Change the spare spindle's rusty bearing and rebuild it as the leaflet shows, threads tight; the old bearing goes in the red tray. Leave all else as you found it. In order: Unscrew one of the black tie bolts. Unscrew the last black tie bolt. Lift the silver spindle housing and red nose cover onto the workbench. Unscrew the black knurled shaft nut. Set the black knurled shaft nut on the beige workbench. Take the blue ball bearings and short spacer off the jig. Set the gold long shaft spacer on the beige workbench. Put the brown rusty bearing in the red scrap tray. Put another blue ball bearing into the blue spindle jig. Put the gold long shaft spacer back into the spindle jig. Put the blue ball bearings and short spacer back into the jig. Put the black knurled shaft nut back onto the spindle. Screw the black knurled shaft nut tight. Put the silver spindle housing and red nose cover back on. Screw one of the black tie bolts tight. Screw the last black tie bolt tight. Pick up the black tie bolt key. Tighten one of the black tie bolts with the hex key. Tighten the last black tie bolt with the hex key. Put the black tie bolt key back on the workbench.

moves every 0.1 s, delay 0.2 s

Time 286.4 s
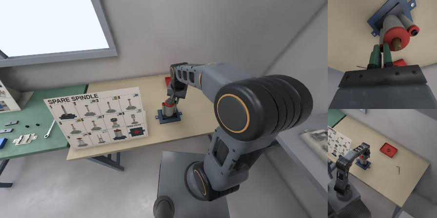C554 R519620354500600500404500527009e540536280 E505554

hold
R500500500
R500500500500500500510
R500500500500500500508
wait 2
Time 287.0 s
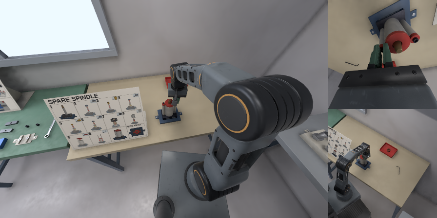C554 R519620354500600500400500503008e540536280 E505554

hold
hold
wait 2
R500490500
R501480501
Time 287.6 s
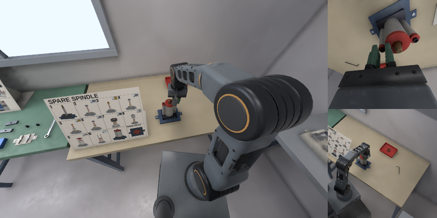C554 R519620354500600500400500503016e540536280 E505554

R504479504500502500500
R509485508500504500500
R513494513500505500500
R516502516500506500503
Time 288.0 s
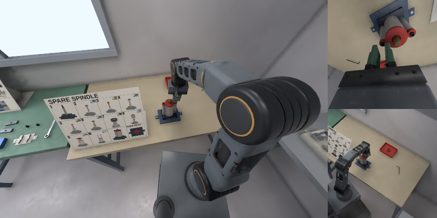C554 R520614355500600500400500504016e540535279 E505554

R522510522500509500500
R530514529500512500500
R536518535500514500500
R539520538501515500500
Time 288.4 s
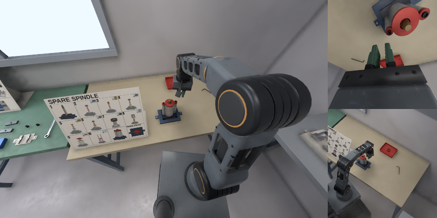C554 R527614362500600500401500514016e541537283 E505554

R542522539501516499500
R542521540500517499503
R542521541500517500500
R541521540501516500500
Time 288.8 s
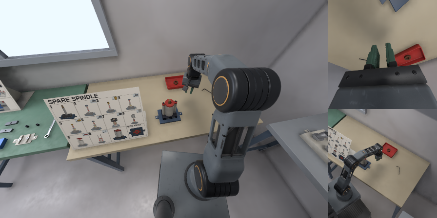C554 R543622377500600500406500535019e545543298 E505554

R542521540501516500500
R540521539501516499503
R537519536501515499500
R533517532501513500500
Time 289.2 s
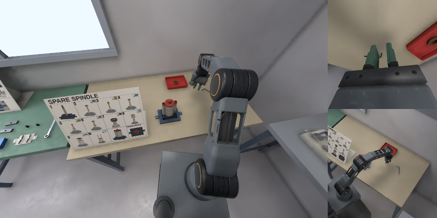C554 R561631395499600499418500557022e552556315 E505554

R525514524501510500500
R518513518501508500500
R513514514501506499500
R510518511500504499500
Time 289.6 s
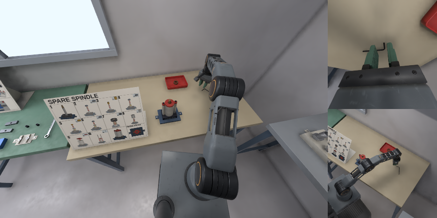C554 R575639408499600500430500572025e559572327 E505554

R506520506
R502519502
R500511500
hold
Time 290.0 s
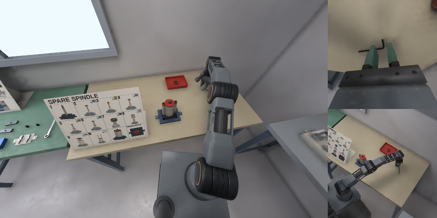C554 R580646412500600500435500576025e561582331 E505554

hold
hold
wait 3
R500507501500500501497
R501513501
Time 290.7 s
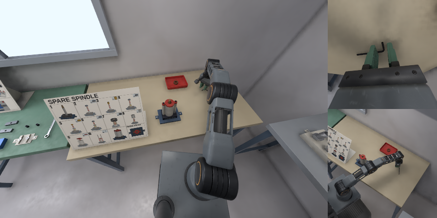C554 R580649412500600500435500576025e561583331 E505554

R501516501
R500513500
R500508500
R500503500
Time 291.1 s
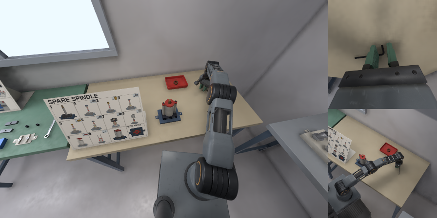C554 R580653413499600500435500576022e562585332 E505554

hold
hold
hold
hold
R500501500
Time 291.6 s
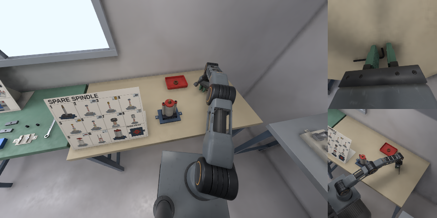C554 R580655413499600500435500576022e562586333 E505554

R500503500
R500505500
R500506500
R500500500
hold
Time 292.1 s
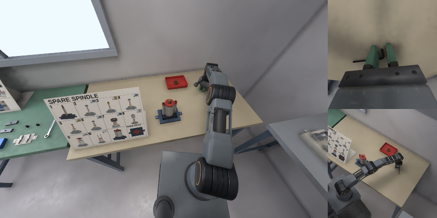C554 R580656413500600500435500576022e562586333 E505554

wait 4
R500500500500500500478
hold
hold
hold
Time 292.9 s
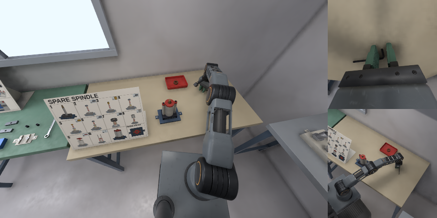C554 R580656413500600500435500576022e562586333 E505554

hold
hold
hold
hold
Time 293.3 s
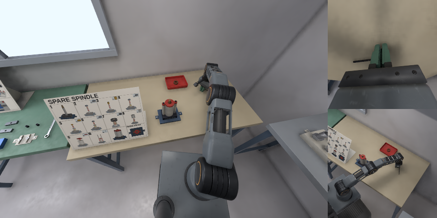C554 R580656413500600500435500576005e562586333 E505554

R500489500
R500477500
R497469497500499502500
R493470492500497505500
R488473487500494509500
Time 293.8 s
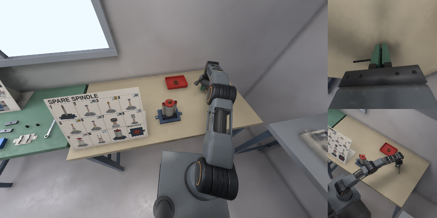C554 R580651413500600500435500576005e561584332 E505554

R482475481499492513500
R474473473499489518500
R468469466500487523500
R464466462502485527500
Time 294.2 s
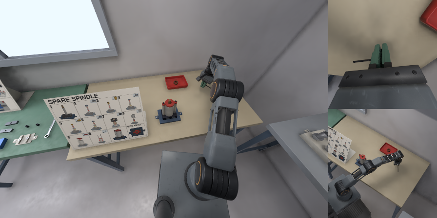C554 R575640407487599499430491571005e561574327 E505554

R463465461503484528500
R462464459505485529500
R463464460506486529500
R463463460507487529500
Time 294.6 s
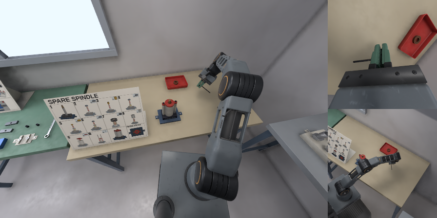C554 R560626392453588496425462554005e561558316 E505554

R463463460509488529500
R463461459510489530500
R464461460511490530500
R465463462512492529500
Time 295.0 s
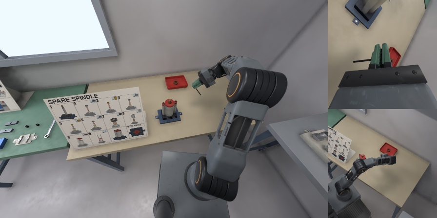C554 R544610375422563493439428534005e559548303 E505554

R467464463512494528500
R473469468510496524500
R478475474508497520500
R483484480507498516500
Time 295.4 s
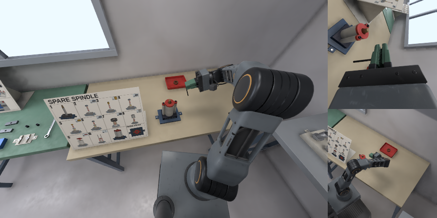C554 R529594358404527491472405513005e555540292 E505554

R486492484506499513500
R491502489504500509500
R495512493
R498517497500499502500
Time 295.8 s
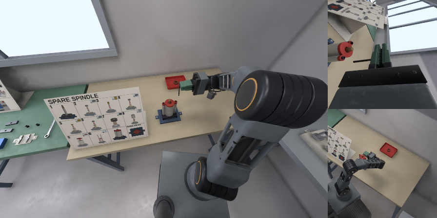C554 R521587349401504490496400501005e552538286 E505554

R499516499
R500510501500500500500
hold
hold
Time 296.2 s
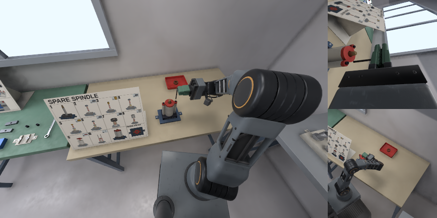C554 R519593347401499489501400500005e553539289 E505554

hold
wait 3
R500504499
R500508499500501499500
hold
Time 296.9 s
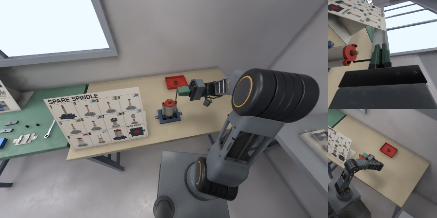C554 R519593347401500490500400500005e553539290 E505554

R500502500
R500501500
hold
hold
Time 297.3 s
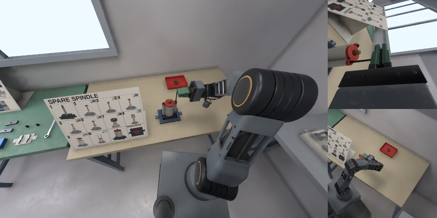C554 R519596347400500491500400500005e553539290 E505554

R501501500
R501502500500500501500
R500503500
R500505500
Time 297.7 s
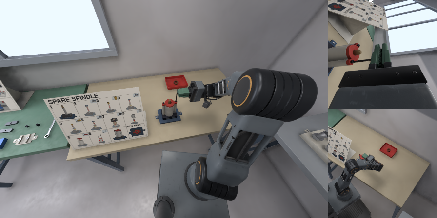C554 R519596347400500491500400500005e553540291 E505554

R500505500
R500505500
R500500500
hold
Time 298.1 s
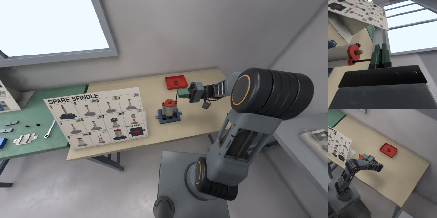C554 R519597347400499490501400499005e553540292 E505554

hold
R500500500
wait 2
R500500500500500500524
hold
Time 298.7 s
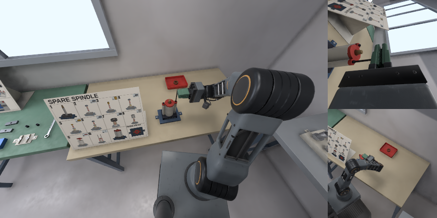C554 R519597347400500491500400500005e553540292 E505554

hold
hold
hold
hold
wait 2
